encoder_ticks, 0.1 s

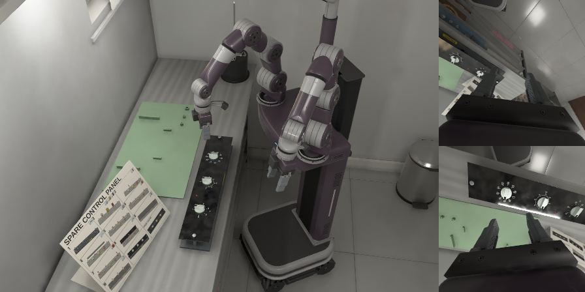R joints -15 10 22 101 -1 47 22, 411 -94 1070, 0 -1 -100, 11 99 -1, 60. L joints 37 -11 7 131 11 44 -45, 292 329 1144, 21 0 -98, 1 100 0, 60. Torso joints 758. Base. Camera 807 1234 2309, -23 -68 -69, -93 35 -3
1872,2166,2296,3198,2039,2581,2303,60,2473,1924,2127,3537,2171,2548,1538,60,758,0,0,2048

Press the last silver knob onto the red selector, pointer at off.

done
